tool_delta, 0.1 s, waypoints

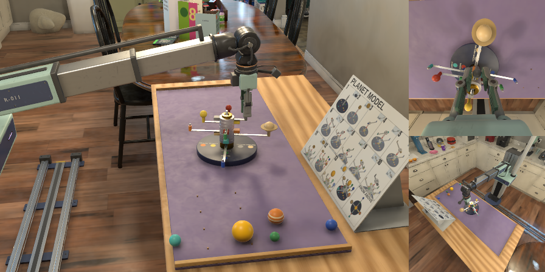R 120 659 1419, 1 100 2, 14 2 -99, 23. Camera 819, -1 47 88, 100 2 0

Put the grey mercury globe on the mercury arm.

R500500499500500500510
